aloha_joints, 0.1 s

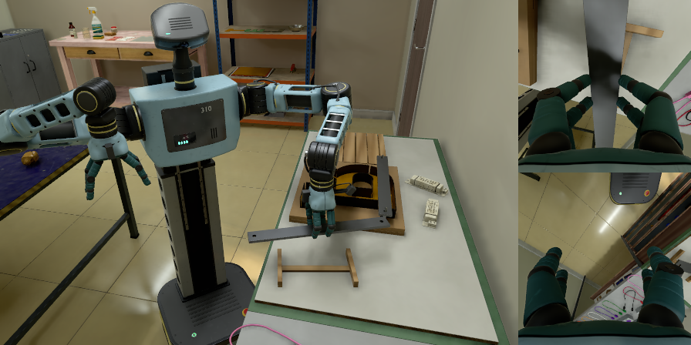R joints 129 73 -96 125 -62 109 146, 338 -270 316, 0 0 -100, 0 100 0, 112, tips 19 -66 131, 19 66 131, -19 66 131, -19 -66 131. L joints 100 42 -104 90 -83 83 28, 521 197 133, 0 0 -100, 95 -32 0, 33, tips 19 25 130, 19 -24 131, -19 -24 130, -19 25 131. Torso joints 692. Base. Camera 1204 -296 794, -78 37 -50, 44 90 -3
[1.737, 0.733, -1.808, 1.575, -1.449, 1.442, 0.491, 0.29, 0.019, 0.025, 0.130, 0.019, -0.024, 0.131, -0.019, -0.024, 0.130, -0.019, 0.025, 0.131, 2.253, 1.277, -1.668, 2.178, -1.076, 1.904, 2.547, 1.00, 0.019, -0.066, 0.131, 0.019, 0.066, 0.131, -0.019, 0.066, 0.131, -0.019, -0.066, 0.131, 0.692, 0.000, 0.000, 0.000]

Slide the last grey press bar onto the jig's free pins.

[1.745, 0.744, -1.806, 1.591, -1.448, 1.446, 0.496, 0.16, 0.019, -0.004, 0.117, 0.019, 0.019, 0.105, -0.019, 0.018, 0.105, -0.019, -0.018, 0.105, 2.258, 1.279, -1.664, 2.189, -1.069, 1.905, 2.557, 1.00, 0.019, -0.066, 0.131, 0.019, 0.066, 0.131, -0.019, 0.066, 0.131, -0.019, -0.066, 0.131, 0.692, -0.005, 0.006, -0.006]
